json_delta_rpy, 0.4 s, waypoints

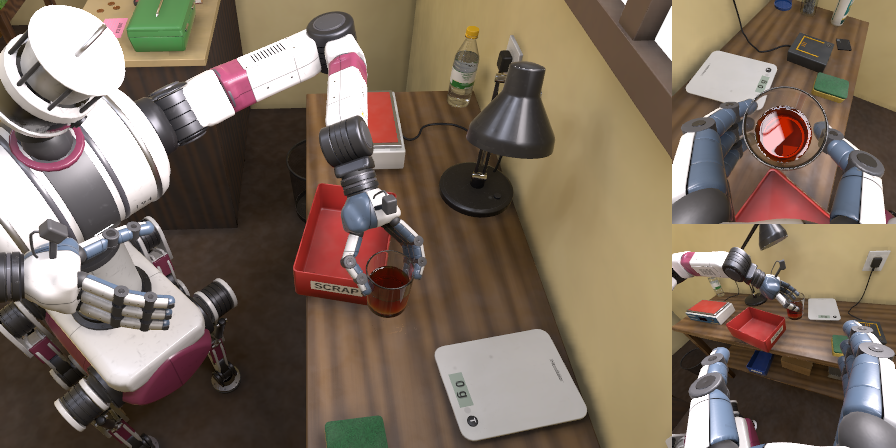R 478 -20 307, 40 84 -36, 90 -44 -1, 126, tips 0 -75 145, 23 74 147, 0 74 147, -23 74 147. L 664 274 164, 70 -31 -65, -40 -92 0, 69, tips 0 44 145, 23 -39 147, 0 -43 147, -23 -40 147. Camera 948 -162 881, -45 48 -75, 73 68 0

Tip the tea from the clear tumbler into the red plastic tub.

{"right": {"position": {"x": -0.2, "y": -0.8, "z": 0.5}, "rotation": {"roll": 0.0, "pitch": 0.0, "yaw": -0.1}}, "left": {"position": {"x": -66.6, "y": 57.2, "z": 11.3}, "rotation": {"roll": 6.0, "pitch": 1.5, "yaw": -3.3}, "grip": 0.44, "thumb": {"thumb_x": 0.0, "thumb_y": -29.4, "thumb_z": -5.8}, "index": {"index_x": 0.0, "index_y": 16.4, "index_z": -2.0}, "middle": {"middle_x": 0.0, "middle_y": 17.7, "middle_z": -2.0}, "ring": {"ring_x": 0.0, "ring_y": 17.6, "ring_z": -2.3}}}
